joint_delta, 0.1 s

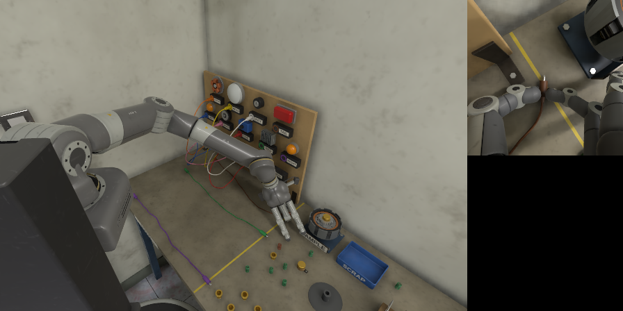R joints 14 101 -66 89 -61 -47 -101, 321 -596 8, -8 -43 -90, -99 -3 11, 6, tips 0 -19 156, 30 112 168, 0 11 158, -30 114 166. Torso joints 930. Base. Camera -367 -329 798, 82 -6 -58, -7 -100 0

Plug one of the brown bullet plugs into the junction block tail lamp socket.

R501500501499506500494494t500505498i500497502m500492497r500492505
